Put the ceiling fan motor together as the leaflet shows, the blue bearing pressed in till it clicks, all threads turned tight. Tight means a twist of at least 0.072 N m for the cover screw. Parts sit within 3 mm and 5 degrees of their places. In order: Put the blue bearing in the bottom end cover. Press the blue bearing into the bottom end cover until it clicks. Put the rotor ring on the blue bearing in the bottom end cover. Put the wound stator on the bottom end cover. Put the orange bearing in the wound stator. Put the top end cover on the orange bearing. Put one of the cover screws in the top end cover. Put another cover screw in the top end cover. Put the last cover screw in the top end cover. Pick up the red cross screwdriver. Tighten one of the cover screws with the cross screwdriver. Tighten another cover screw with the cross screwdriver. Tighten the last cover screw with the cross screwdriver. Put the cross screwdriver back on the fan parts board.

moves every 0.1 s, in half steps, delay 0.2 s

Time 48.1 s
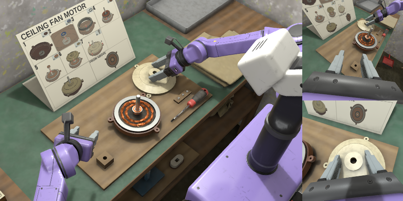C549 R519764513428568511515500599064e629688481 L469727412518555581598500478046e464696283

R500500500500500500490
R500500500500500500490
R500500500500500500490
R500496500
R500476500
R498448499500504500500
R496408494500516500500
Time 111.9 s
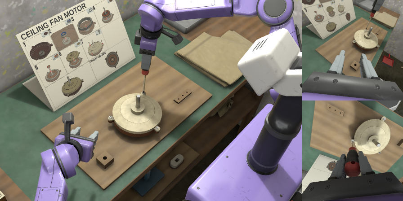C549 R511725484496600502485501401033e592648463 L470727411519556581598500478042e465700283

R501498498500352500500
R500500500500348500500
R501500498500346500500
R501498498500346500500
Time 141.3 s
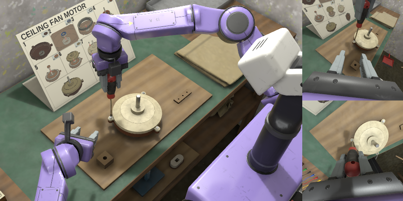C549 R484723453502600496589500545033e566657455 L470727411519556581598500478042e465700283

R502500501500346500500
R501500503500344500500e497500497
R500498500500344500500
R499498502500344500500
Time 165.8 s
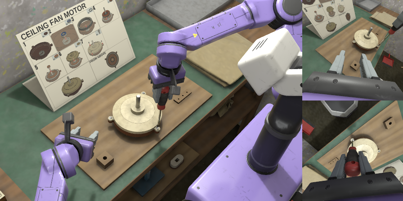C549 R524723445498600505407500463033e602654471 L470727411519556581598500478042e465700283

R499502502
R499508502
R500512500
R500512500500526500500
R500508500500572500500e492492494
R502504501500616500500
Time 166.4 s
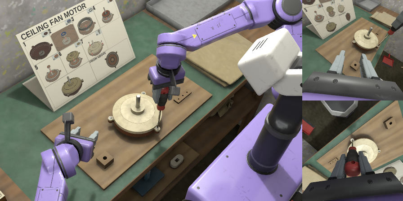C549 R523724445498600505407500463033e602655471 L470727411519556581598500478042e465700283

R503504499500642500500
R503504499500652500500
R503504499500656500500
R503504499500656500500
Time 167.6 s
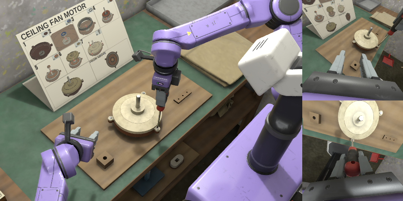C549 R524724444505600499528500596033e600654470 L470727411519556581598500478042e465700283

R498504499501658498500
R498504499499656497500
R498504499499656497500
R500504500498656499500
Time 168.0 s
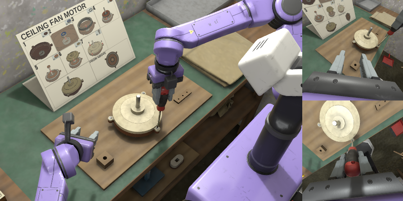C549 R524724444501600495595501530033e602654470 L470727411519556581598500478042e465700283

R500504500498658499500
R499504502498658499500
R499504502498658499500
R499500502498628499500e502482486
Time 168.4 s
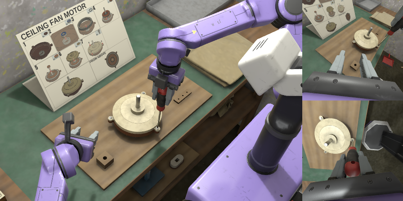C549 R523724444496600496584501446033e604653470 L470727411519556581598500478042e465700283

R500492500498576499500
R501488498498504499500
R501488498501432498500
R501492498501384498500
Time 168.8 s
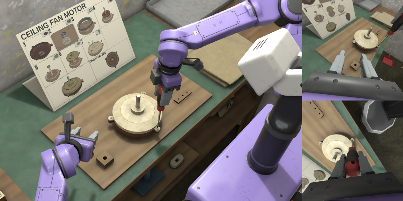C549 R523724444495600498537500407033e605651468 L470727411519556581598500478042e465700283

R503496499500358500500
R503498499500350500500
R502500501500346500500
R503500499500346500500
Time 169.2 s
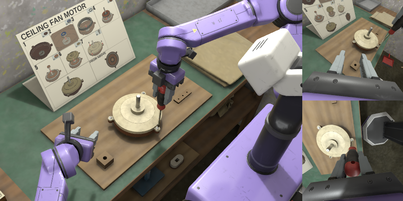C549 R523723444497600496582500443033e604651469 L470727411519556581598500478042e465700283

R503500499500346500500
R503500499500346500500
R502500501500346500500
R502500501500346500500
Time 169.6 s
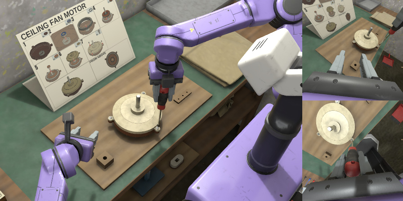C549 R524723444502600495597500525033e603653470 L470727411519556581598500478042e465700283

R501498503500346500500
R501498503500346500500
R499498502500346500500
R499500502500346500500
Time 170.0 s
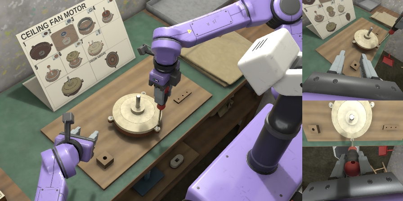C549 R524723444505600498544500590033e601653470 L470727411519556581598500478042e465700283

R499500502500344500500
R499500502500344500500
R499500502500344500500
R500498500500346500500
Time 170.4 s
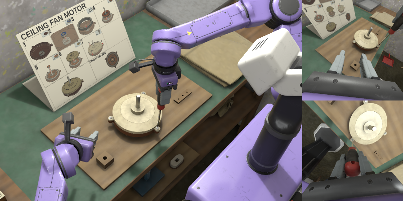C549 R524723445505600502460500592033e600653470 L470727411519556581598500478042e465700283

R500498500500346500500
R500498500500346500500
R498500499501346498500
R497500501501372498500
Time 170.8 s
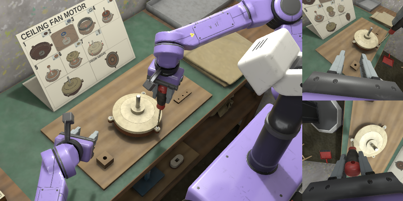C549 R524723445501600505404499529033e601654470 L470727411519556581598500478042e465700283

R498500499501418498500
hold
R500500500500488500500
hold
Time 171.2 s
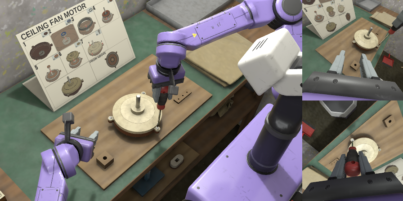C549 R523723445498600505406500465033e602655471 L470727411519556581598500478042e465700283

hold
R502502501
R503506499500498500500
R503512499
R500514500500506500500
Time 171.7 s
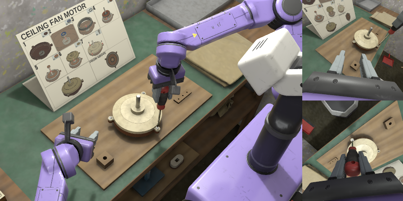C549 R523723445498600505407500462033e602655471 L470727411519556581598500478042e465700283

R500510500500548500500
R502506501500596500500
R503506499500634500500
R503506499500650500500e488492492
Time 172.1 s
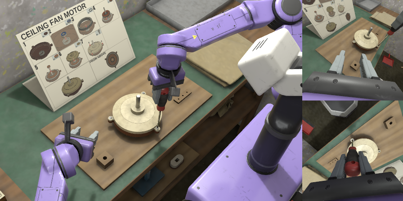C549 R524724445498600505406500467033e602655471 L470726411519556581598500478042e465700283

R503506499500656500500
R503506499500658500500
R503506499500658500500
R503506499500658500500
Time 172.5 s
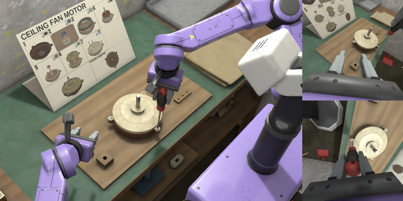C549 R524724445502600505409499542033e600654470 L470727411519556581598500478042e465700283

R503506499500658500500
R502506501498658499500
R502506501498658499500
R500506500499658497500
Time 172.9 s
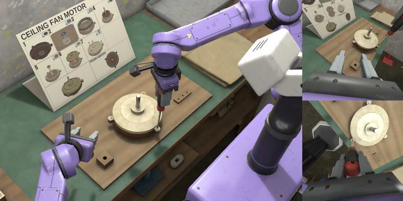C549 R524724444505600502474499596033e599654470 L470727411519556581598500478042e465700283

R501506498499658497500
R501506498499658497500
R501506498499656497500e510496498
R500506500499656497500
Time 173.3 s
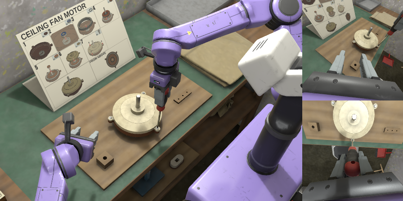C549 R524724444504600497548500588033e601655471 L470727411519556581598500478042e465700283

R500506500499658497500
R500506500499658497500
R500506500499658497500
R500506500499658497500
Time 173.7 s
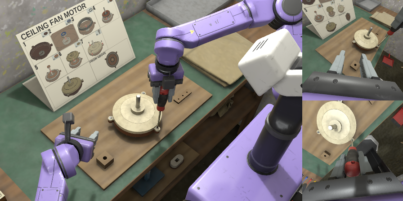C549 R524724444500600495600501510033e603654471 L470727411519556581598500478042e465700283

R500506500499658497500
R499504502496648498500
R502498501498602499500
R502490501498544499500
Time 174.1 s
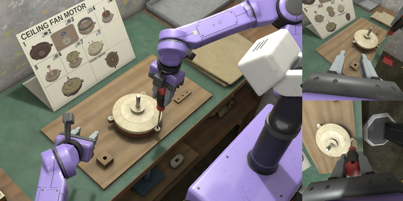C549 R523725444496600496578501438033e605653470 L470727411519556581598500478042e465700283

R503488499499468497500
R501488498499408497500
R501494498501368498500
R501498498500352500500
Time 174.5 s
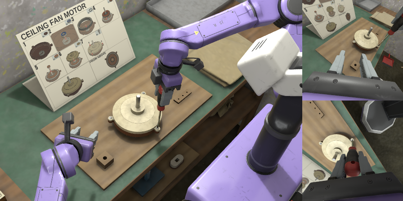C549 R523724444495600498541500409033e605652469 L470727411519556581598500478042e465700283

R503500499500348500500
R503500499500346500500
R503500499500346500500
R502500501500346500500
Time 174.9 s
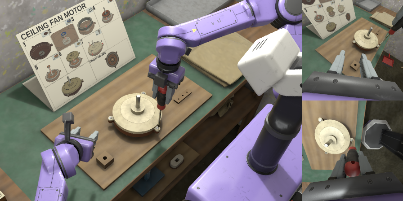C549 R524723444498600495592499462033e604653470 L470727411519556581598500478042e465700283

R502500501500346500500
R502500501500346500500
R502500501500344500500
R502498501500344500500
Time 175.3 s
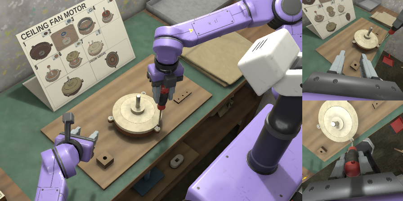C549 R524723444503600495589499545033e602654470 L470727411519556581598500478042e465700283

R501498503500346500500
R501498503500346500500
R499500502500346500500
R499500502500346500500
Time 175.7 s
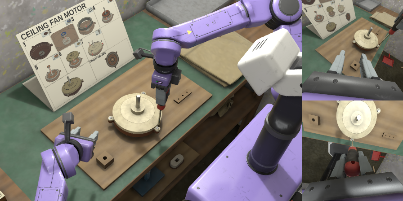C549 R524723444505600499533499594033e600654470 L470727411519556581598500478042e465700283

R499500502500346500500
R499500502500346500500
R499500502500346500500
R498500499501346498500
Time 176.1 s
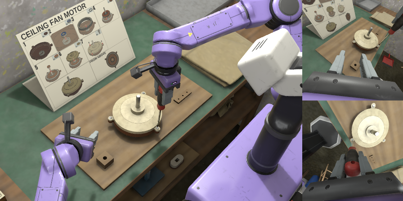C549 R524723445504600504441499581033e600654470 L470727411519556581598500478042e465700283

R498500499501346498500
R498498499501352498500
R498498499500392500500
hold
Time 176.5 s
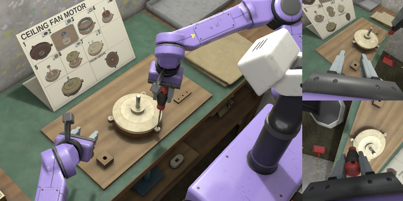C549 R524723445500600506400500508033e601655471 L470727411519556581598500478042e465700283

R500500500
R500500500500494500500
hold
hold
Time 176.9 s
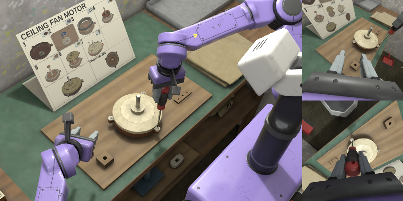C549 R524723445497600505407499463033e603655471 L470727411519556581598500478042e465700283

hold
R502502501
R502506501
R502510501
R500512500501508498500
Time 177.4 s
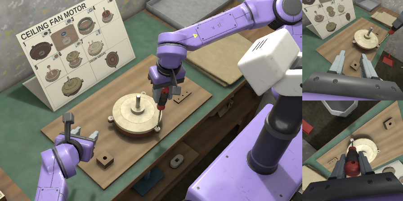C549 R524723445497600505408500462033e603655471 L470727411519556581598500478042e465700283

R500510500500548500500
R503506499501594498500
R503506499500632500500
R504506500500650500500e485492493
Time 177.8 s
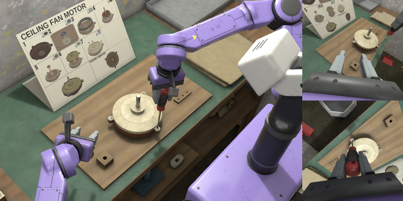C549 R524725445498600506404500473033e602656471 L470726411519556581598500478042e465700283

R504506500498656499500
R503506499498658499500
R503506499498658499500
R503506499498658499500
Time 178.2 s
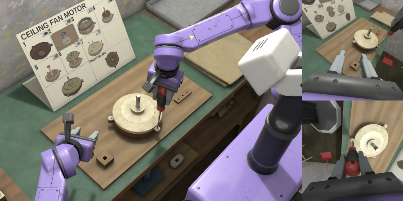C549 R524725445502600505414499551033e600654471 L470727411519556581598500478042e465700283

R503506499498658499500
R503506499498656499500
R501506498499656497500
R501506498499658497500
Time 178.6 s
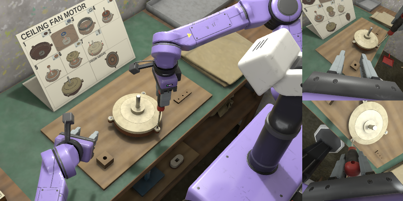C549 R524725444505600501484500599033e600655471 L470727411519556581598500478042e465700283

R501506498499658497500
R501506498499658497500e511500501
R501506498498658499500
R500506500499658497500
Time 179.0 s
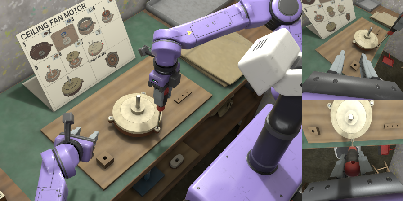C549 R524725444504600497557500582033e600656471 L470727411519556581598500478042e465700283

R500506500499658497500
R498506499499658497500
R500506500499656497500
R500506500498656499500
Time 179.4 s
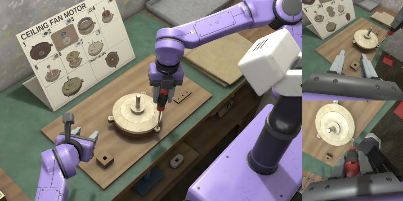C549 R524725444499600494600501498033e603655471 L470727411519556581598500478042e465700283

R499506502498656499500
R499504502498648499500
R499498502498604499500
R502490501498544499500
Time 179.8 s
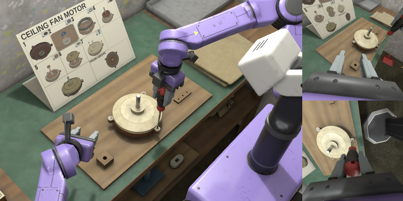C549 R523725444495600497564501423033e605654471 L470726411519556581598500478042e465700283

R503488499499468497500
R503488499499406497500
R501494498500368500500
R501498498500352500500
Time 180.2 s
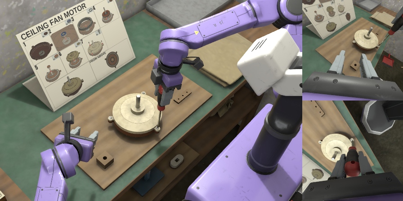C549 R523723444495600497547500411033e605653470 L470727411519556581598500478042e465700283

R501500498500348500500
R503500499500346500500
R503500499500346500500
R502500501500346500500
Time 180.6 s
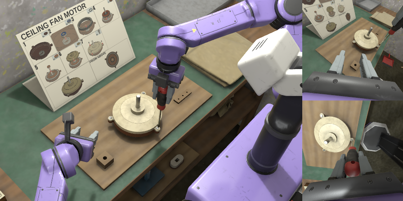C549 R524723444499600494596500472033e604655471 L470727411519556581598500478042e465700283

R502500501500346500500
R502500501500346500500
R502500501500346500500
R502498501500346500500
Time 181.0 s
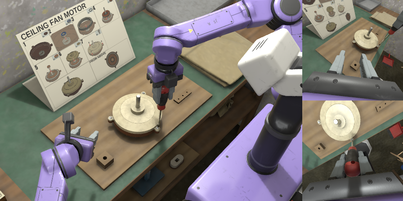C549 R524723444504600495584500555033e602655471 L470727411519556581598500478042e465700283

R501498503500346500500
R501498503500346500500
R501500503500346500500
R501500503500344500500
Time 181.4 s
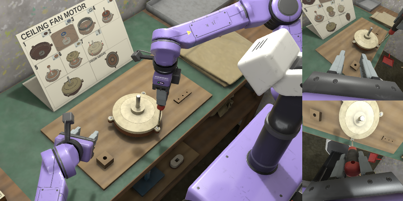C549 R524723444506600500513500599033e600655470 L470727411519556581598500478042e465700283

R499500502500344500500
R499500502500346500500
R497498501500346500500
R497498501501346498500
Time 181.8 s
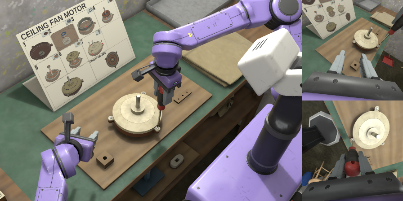C549 R524723445504600504432499574033e600654470 L470727411519556581598500478042e465700283

R497498501501346498500
R498500499501354498500
R500500500500394500500
R501500498500440500500
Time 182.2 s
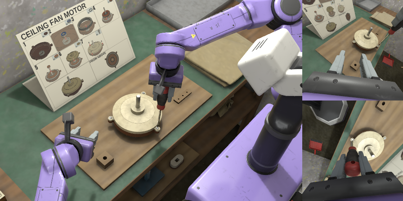C549 R524723445500600506400500497033e601655471 L470727411519556581598500478042e465700283

hold
hold
R500500500
hold
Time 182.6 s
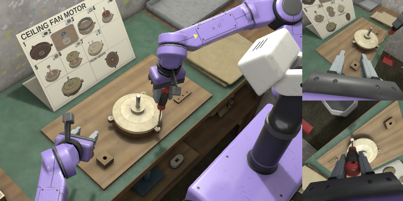C549 R524723445497600506408500462033e603655471 L470727411519556581598500478042e465700283

R500502500
R500504500
R498508499500498500500
R498512499
R500512500500524500500
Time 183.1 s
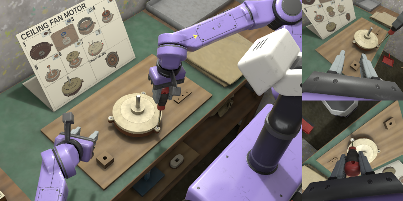C549 R524724445498600506408500462033e602656471 L470727411519556581598500478042e465700283

R502508501498572499500
R502506501497618501500
R502506501498644499500
R503506499498654499500
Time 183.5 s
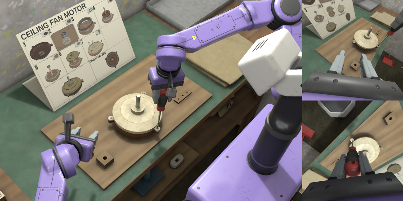C549 R524725445499600506402500480033e602656471 L470726411519556581598500478042e465700283

R503506499500656500500e489494495
R503506499500658500500
R503506499500658500500
R501506498500658500500
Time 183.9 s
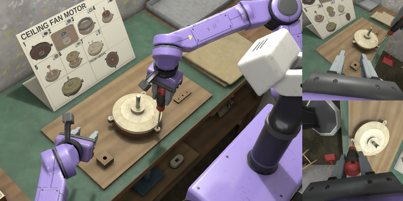C549 R524725445503600505420500560033e600655471 L470727411519556581598500478042e465700283

R501506498500656500500
R501506498500656500500
R501506498500658500500
R501506498500658500500
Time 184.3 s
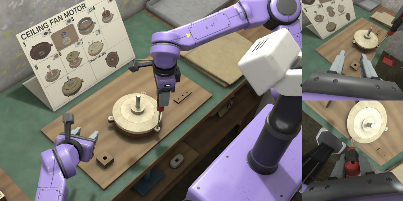C549 R524725444506600501484500599033e599655471 L470727411519556581598500478042e465700283

R500506500498658499500
R500506500498656499500
R498506499498658499500
R498506499500658500500
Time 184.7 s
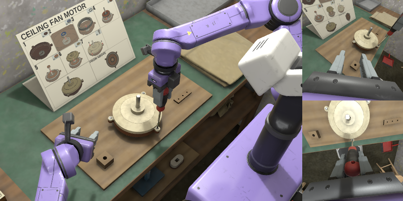C549 R524725444504600496573500569033e600656472 L470727411519556581598500478042e465700283

R498506499498658499500
R499506502498656499500
R499506502498656499500
R499506502498658499500e508488493
